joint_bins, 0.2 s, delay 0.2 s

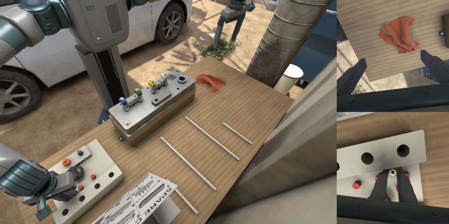R joints 79 66 -98 85 87 -72 41, 588 -535 800, 0 0 -100, -36 -93 0, 20. L joints 101 68 -90 105 96 -99 27, 544 447 1040, 0 0 -100, -18 -98 0, 128. Torso joints 694. Base. Camera 918 -356 1482, -43 43 -79, 70 72 1

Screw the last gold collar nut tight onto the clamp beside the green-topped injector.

130 129 129 130 128 125 129 0 128 128 128 128 128 128 128 254 128 128 128 128
